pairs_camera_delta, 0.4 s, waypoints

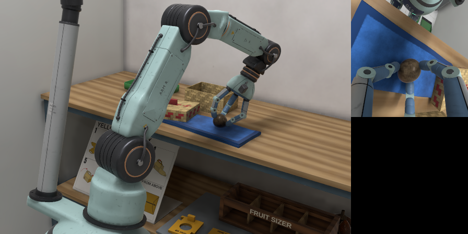R 150 3 1446, -53 84 13, -69 -51 51, 42, tips 0 -29 146, 27 13 146, -24 15 145. Base. Camera 536, 4 -94 -34

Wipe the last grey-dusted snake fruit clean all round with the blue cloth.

position x=+11 y=+5 z=-12 rotation rx=-6.1 ry=+1.9 rz=-14.9 grip=-15 thumb thumb_x=+0 thumb_y=+10 thumb_z=-3 index index_x=-12 index_y=-7 index_z=-5 middle middle_x=+7 middle_y=-9 middle_z=-4 | base forward=+0 left=+0 turn_left=+0.0
